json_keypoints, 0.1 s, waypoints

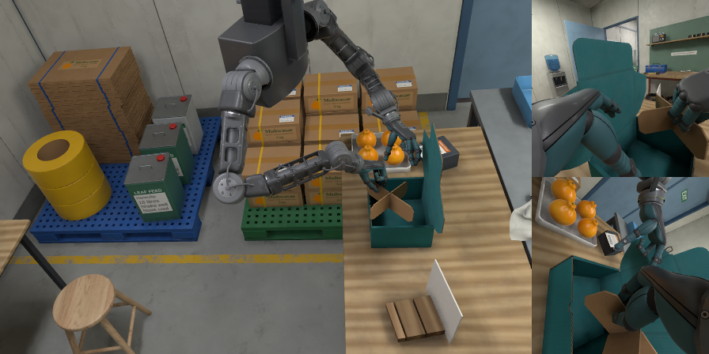R 474 -179 1060, 42 -13 -90, 32 95 1, 0, tips 15 39 124, 24 53 125, 7 52 125, -10 43 56. L 496 -39 1077, 14 -58 -80, -94 18 -29, 96, tips 15 9 124, 24 -103 125, 7 -104 125, -10 -40 66. Base. Camera 860 -1213 2227, -46 55 -69, 85 51 -15
{"right": {"points": [424.0, -164.0, 1167.6, 470.6, -188.8, 1059.4, 476.9, -169.8, 1059.7], "thumb": [15.4, 39.0, 123.8], "index": [23.8, 52.6, 125.3], "middle": [6.5, 52.5, 125.3], "ring": [-9.9, 43.1, 56.0]}, "left": {"points": [480.2, 30.7, 1172.9, 441.7, -28.8, 1060.0, 551.0, -49.2, 1093.1], "thumb": [15.0, 8.8, 124.1], "index": [23.8, -103.4, 125.1], "middle": [6.6, -103.6, 125.4], "ring": [-10.0, -40.5, 65.7]}, "base": [0.0, 0.0, 0.000]}

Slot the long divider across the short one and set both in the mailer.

{"right": {"points": [429.8, -148.1, 1166.1, 474.5, -176.9, 1058.0, 482.6, -158.5, 1058.4], "thumb": [16.8, 49.9, 119.8], "index": [22.6, 47.7, 123.4], "middle": [5.5, 47.5, 123.1]}, "left": {"points": [464.7, 45.6, 1167.5, 435.4, -7.5, 1048.8, 541.7, -29.9, 1089.3], "thumb": [15.0, 9.1, 124.1], "index": [23.8, -102.9, 126.0], "middle": [6.6, -103.8, 125.4], "ring": [-10.0, -40.4, 65.1]}, "base": [-0.4, -0.2, 0.000]}
